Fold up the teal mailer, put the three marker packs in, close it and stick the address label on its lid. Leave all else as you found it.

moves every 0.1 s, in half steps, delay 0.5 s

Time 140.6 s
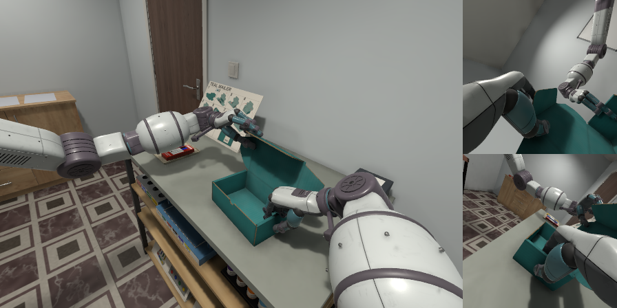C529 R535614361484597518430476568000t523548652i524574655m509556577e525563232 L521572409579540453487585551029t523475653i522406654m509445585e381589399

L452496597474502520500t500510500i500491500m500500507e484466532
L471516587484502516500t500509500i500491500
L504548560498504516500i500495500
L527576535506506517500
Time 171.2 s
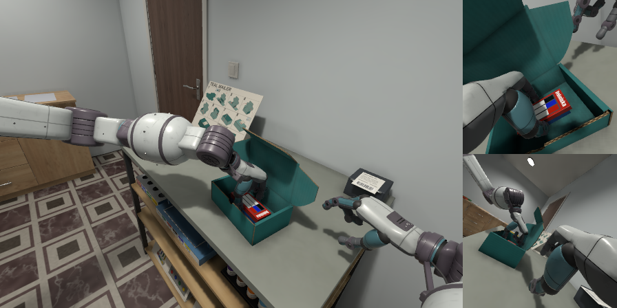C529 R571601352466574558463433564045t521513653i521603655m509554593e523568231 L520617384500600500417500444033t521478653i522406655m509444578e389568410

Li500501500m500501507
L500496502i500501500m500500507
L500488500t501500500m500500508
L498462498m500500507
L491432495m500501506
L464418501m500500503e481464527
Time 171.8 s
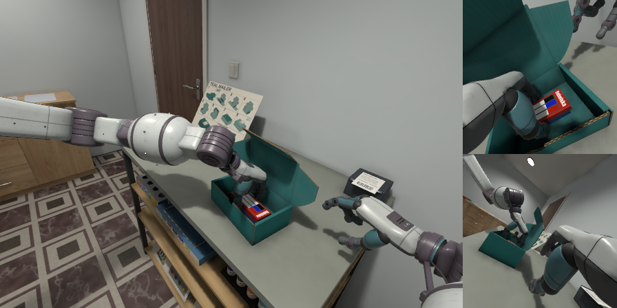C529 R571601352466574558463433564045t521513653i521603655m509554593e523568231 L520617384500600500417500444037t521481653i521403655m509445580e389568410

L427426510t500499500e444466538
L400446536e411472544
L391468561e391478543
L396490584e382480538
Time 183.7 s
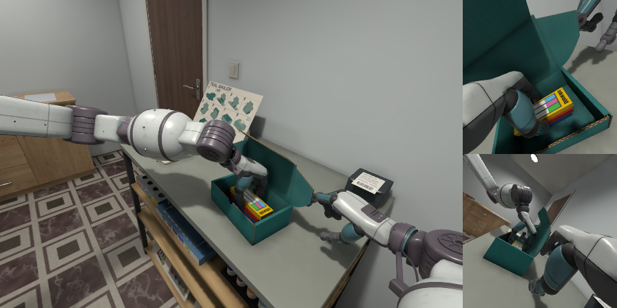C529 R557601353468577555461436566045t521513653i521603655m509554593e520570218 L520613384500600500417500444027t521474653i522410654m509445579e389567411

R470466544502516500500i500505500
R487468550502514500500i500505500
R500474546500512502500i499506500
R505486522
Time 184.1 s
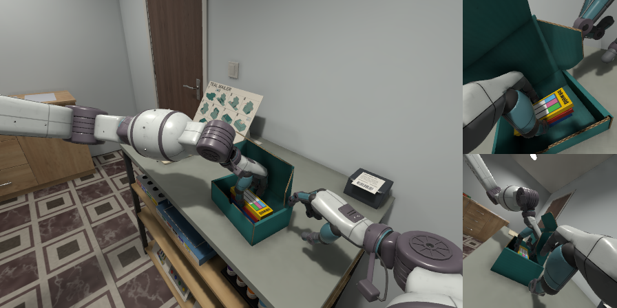C529 R545598355471577557465436569044t521513653i521600655m509554593e519571210 L520613384500600500417500444027t521475653i522410654m509445579e389567411

R501500490500500500500
R493508463
R491510449e491494447
R501516433500502500500e487490435
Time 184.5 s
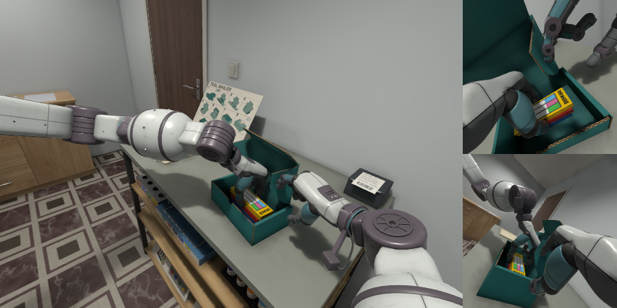C529 R539591364477577560472436571045t521513653i522602655m509554593e520569211 L520613384500600500417500444027t521475653i522410654m509445579e389567411

R516518423i500500499e483492434
R532518423i500498500e484494444
R540516436i500497500e489494461
R529510464
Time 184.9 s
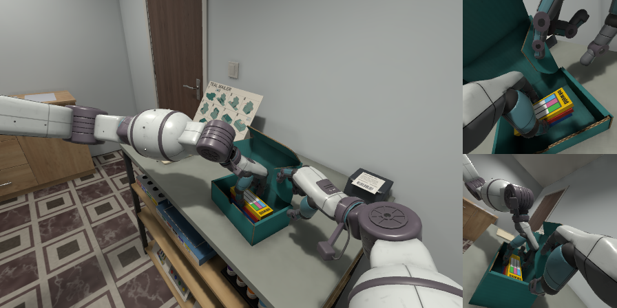C529 R539591361477577560473436572047t521513653i521606655m509554593e519568205 L520613384500600500417500444027t521475653i522410654m509445579e389567411

R513504488
hold
hold
R502500502
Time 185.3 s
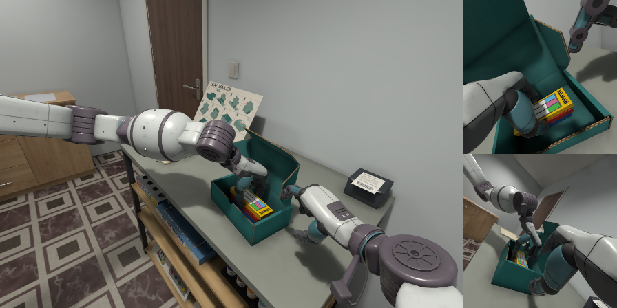C529 R543594345478577560474436572046t521513653i521605654m509554593e516567194 L520613384500600500417500444027t521475653i522410654m509445579e389567411

hold
hold
R502502502
hold
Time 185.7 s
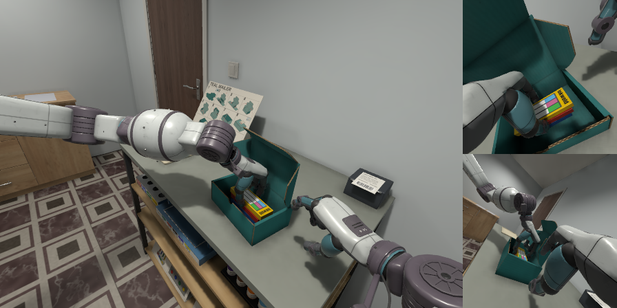C529 R545595342478577560473436572046t521513653i521604654m509554593e516567193 L520613384500600500417500444027t522475653i522410654m509445579e389567411

hold
R502500502
hold
L500500500500500500500
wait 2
L500502500
L500500500
hold
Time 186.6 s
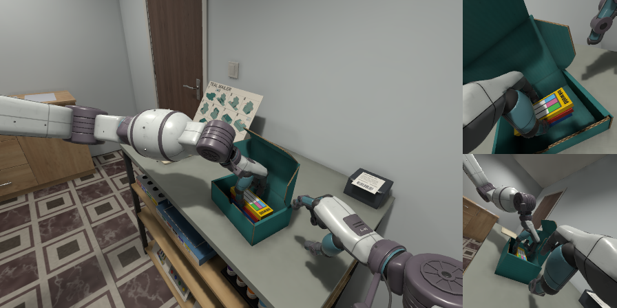C529 R546595343478577560473436572046t521513653i521604654m509554593e516567194 L520613384500600500417500444027t522475653i522410654m509445579e389567411

hold
hold
Rt500502500i500498500 L500502500t501493499i501507499
Rt500505500i500494500 L500506500t500498500i500502500
Rt500508500i500491500 L498508500t500501500i500499500
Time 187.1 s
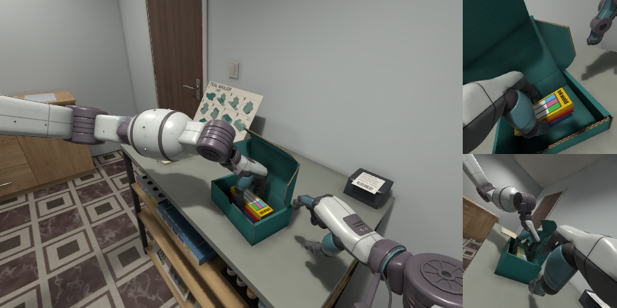C529 R546595343478577560473436572046t521513653i521603654m509554593e516567194 L520613384500600500417500444027t522475653i522410655m509445579e389567411

R500502500t500510500i501490500
Rt500502500i500498500 Lt500501500i500499500
Rt501506499i501494499m500500497 Lt500501500
Rt500500499i500498500m499500500 Lt500503500i500498500
Rt500503500i500497500m500500501 Lt500503500i500498500
Rt500503500i500497500m500500501 Li500498500
Rt501509499i501491499m500500497 Lt500501500
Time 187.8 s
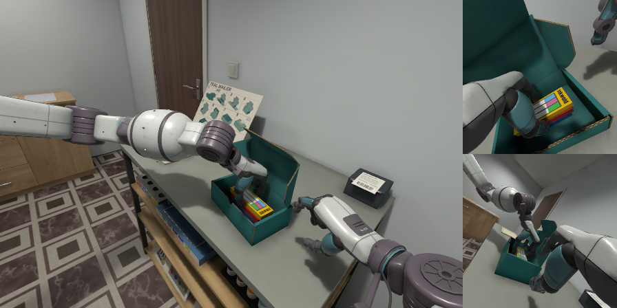C529 R546595343478577560473436572032t521522653i522593655m509554593e516567194 L520613384500600500417500444030t521476653i522407655m509445579e389567411

Rt500501500i500500501m500500501
Rt500503500i500498500m500500501 Li500501500m500501506
Rt499497501i499504501 Lm500502509
L500494500t500499500m500501509
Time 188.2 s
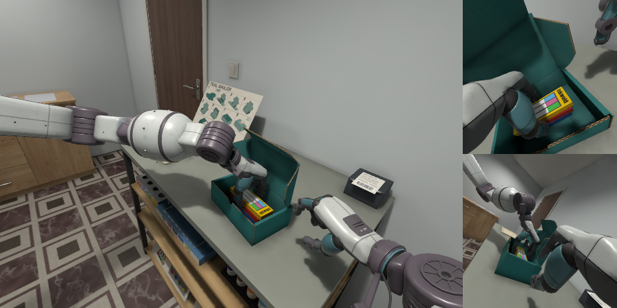C529 R546595343478577560473436572028t521524653i522591654m508554593e516567194 L520614384500600500417500444034t521479653i522405655m509445579e389567411

L498480498m500499506
L489454495
R500498500500502502500t500499500 L473436496m500499503
R504494503497506506500 L441434508e456470532
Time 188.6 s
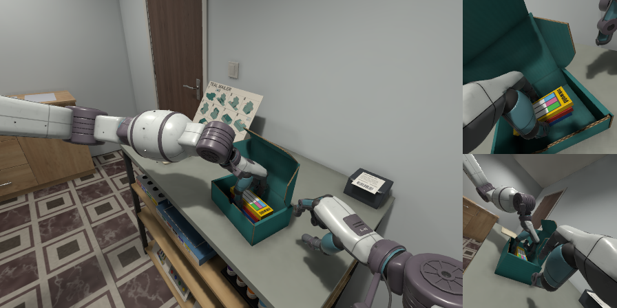C529 R546595343478577560473436572022t522528653i522588655m508554593e516567194 L520614384500600500417500444034t521480653i522405655m509446583e389567411

R509488507492510513500 L411444528498502502500e423470543
R512482513486514518500 L396464554m500500501e399474544
R515480518485516520500 L399484576498502500500e384480540
R517482520485518522500 L409494591496508497500e374480535
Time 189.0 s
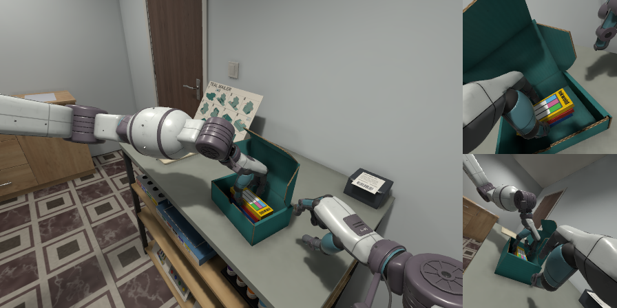C529 R546595343478577560474436572025t521526653i522590655m508554593e516567194 L518607384500600500417501444033t521479653i522405655m509446590e388565412

R519484522483520522500 L424494597489516491500e367478528
R519486522483520524500 L443492602481530482500e363476520
R519484524485518522500 L461488602474542473500
R517492524485516522500 L487486586472544469500
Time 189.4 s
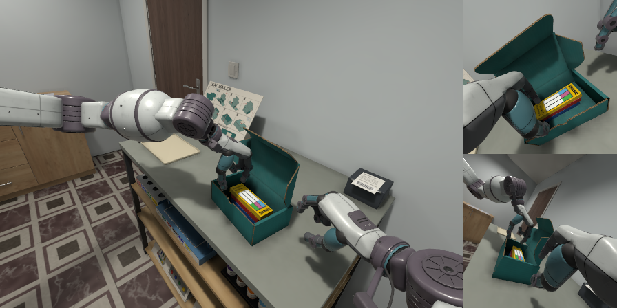C529 R548592344475578557486439578026t521526653i522590655m508554593e518562195 L501598391500600500417500445033t521479653i522405655m509445592e369559421

R518492526487516520500 L513482567472542469500
R520498526487516520500 L541482551474542469500
R519500524486516518500 L561480546474542469500
R518498528490512513500 L574482543474542471500
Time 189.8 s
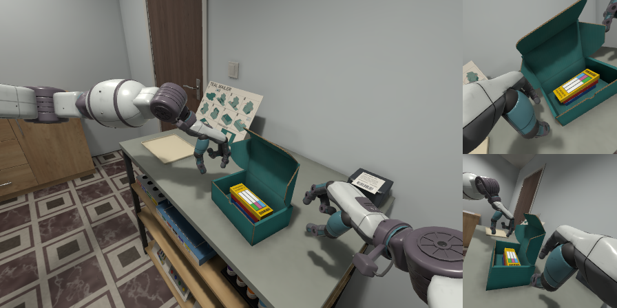C529 R551589348468580551506448585026t521526653i522590655m508554593e522556198 L487596410508599491409504458033t521479653i522405655m509446593e343555425

R517498534 L578486540474542471500
R513502539e509498539 L579494530478534475500
R511502535 L577498514488520485500
R505498526 L563498502
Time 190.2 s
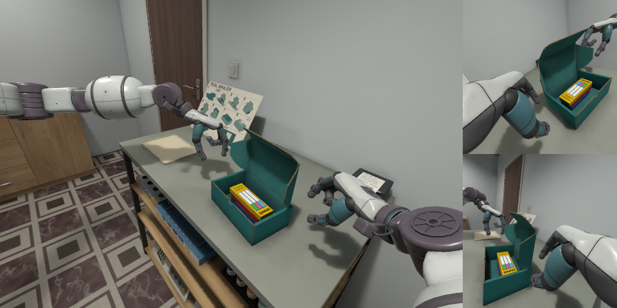C529 R554588354461580547523459588026t521526653i522590655m508554593e525552203 L492592422522592467403518486033t521479653i522405655m509445593e344557424

R500498512 L534498496
hold
L498498500
hold
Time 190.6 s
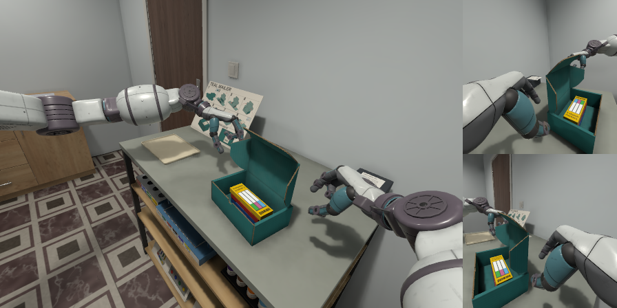C529 R557588361460580545528464589026t521526653i522590655m508554593e527552210 L508589428526580446407536507033t521479653i522405655m509445593e369565418

hold
hold
hold
hold
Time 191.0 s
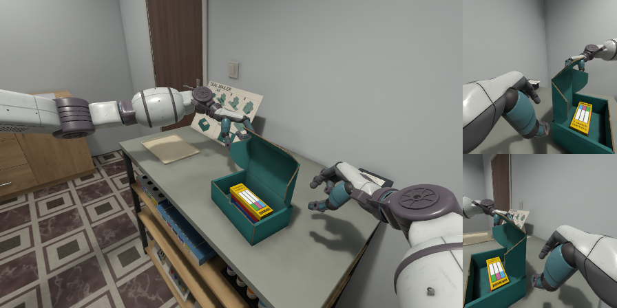C529 R558588363460580545528463589026t521526653i522590655m508554593e527552212 L514588428526580445407536509033t521479653i522405655m509445593e374564417

R498498498
hold
hold
hold
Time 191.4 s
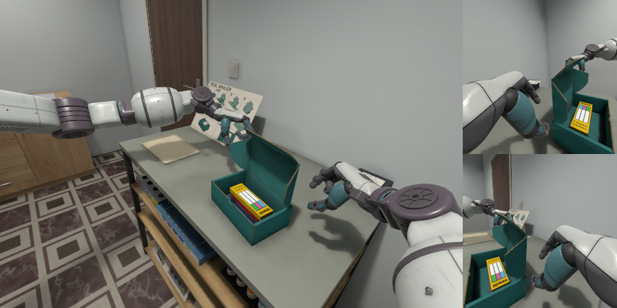C529 R558588363460580545528463589026t521526653i522590655m508554593e527552212 L514588428526580446407536508033t521479653i522405655m509445593e374564417

R480498513t500502500i500498500 L505498475500500498500t500497500i500503500
R457496528 L508494453t500495500i500505500
R444488534502500498500 L508486436502500498500t500495500i500505500
R443480530503500496500 L504478439503500496500t500499500i500502500e476502505
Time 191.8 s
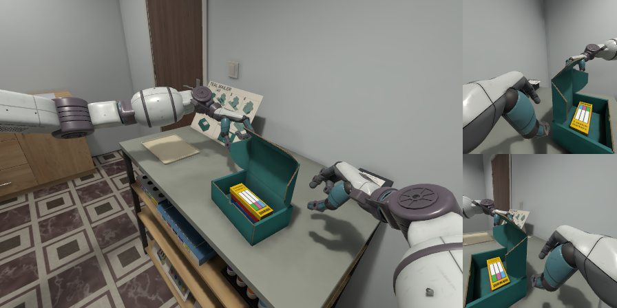C529 R557587363460580545528463589026t521526653i522590655m508554593e527552212 L514588428526580446407536508033t521479653i522405655m509445593e374564417

R442474522508500487500 L496474440510500485500t500495499i500505499m500500499
R441476514515500476500e499488474 L488478443517500474500t500498500i500502500m500500501
R439492496525500460500e489502451 L471494447527500460500t501497499i501504499m499500500
R441506480534500451500e477522436 L458508455532500451500t501494499i501506499m500500497
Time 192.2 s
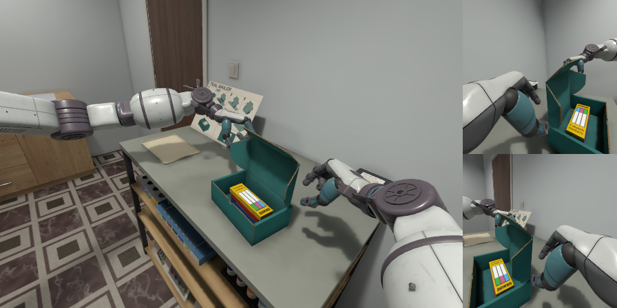C529 R551587367460580546528463589023t521528653i522589655m508554593e527552213 L515587420527580446407537508027t521475653i522410655m509445593e372566417

R452520472530500456500e472536441 L457522467528500456500t501491498i501509498
R465520480526500464500i500499499e474540459 L469520478521502463500t501491499m500500496
R474524487520498471500e470554472 L478524485518502469500i501506499m500500496
R476530489519498473500t501502499e458578475 L482530484517502474500t500497500i500502500m500500496
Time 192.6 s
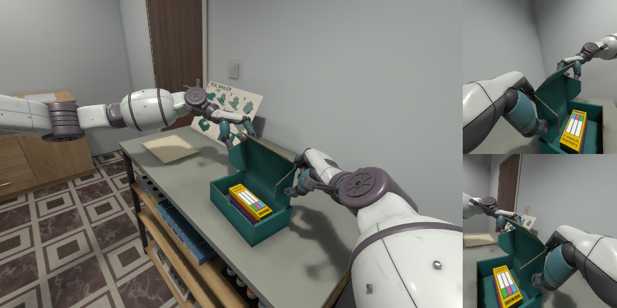C529 R540582371474580554520450584024t521527653i522589655m508554593e527549208 L514583409541580456415551514024t521473653i522412654m509446593e361571417

R478526489517500474500e447596479 L482526486517500474500t500501501i500500501m500500496
R478528489517500476500m500500501e439606484 L482528488517500476500t500503501i499499501m500500496
R483526490515500478500e438602490 L485526490515500478500t501503501i500498501m500500498
R491518495510500487500t500505500i500496500m500500499e457568496 L491516495508500487500t501503500m500500501
